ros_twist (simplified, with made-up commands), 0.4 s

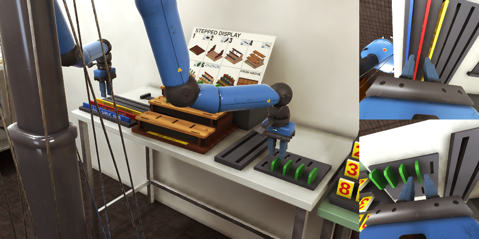R 404 -502 71, 17 -3 -98, 17 99 0, 28. L 542 351 102, 0 0 -100, 98 -18 0, 27. Base. Camera -677 -716 636, 81 44 -39, 48 -88 0

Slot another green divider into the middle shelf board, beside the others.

right_twist: {linear: {x: 0.000, y: 0.000, z: -0.061}, angular: {x: 0.00, y: 0.00, z: 0.00}}
right_gripper: {position: 0.028}
left_twist: {linear: {x: 0.000, y: 0.000, z: 0.000}, angular: {x: 0.00, y: 0.00, z: 0.00}}
left_gripper: {position: 0.027}
cmd_vel: {linear: {x: 0.000, y: 0.000}, angular: {z: 0.000}}
